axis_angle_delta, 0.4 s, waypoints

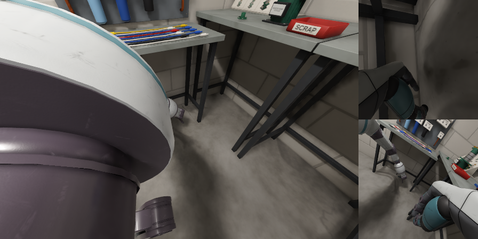R 729 35 749, 0 1 -100, -15 99 1, 0, tips 22 50 153, 33 64 155, 8 63 154. L 283 909 64, -76 19 -62, -30 -95 8, 28, tips 21 -25 153, 22 -91 154, 8 -54 93. Base. Head 80 49. Camera 280 77 943, 12 65 -75, 98 -18 0

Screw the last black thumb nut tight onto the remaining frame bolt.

right position: 0.0 0.0 0.0; thumb: 0.0 0.2 -0.1; index: -0.1 -0.1 -0.1; middle: 0.0 -0.1 -0.1
left position: -7.5 4.1 -1.5; rotation: 0.29 -0.78 0.56 9.2; gripper: 2.8; thumb: 0.0 0.0 0.1; index: 0.0 0.1 0.0; middle: 0.0 0.0 0.0
base: 0.0 0.0 0.0
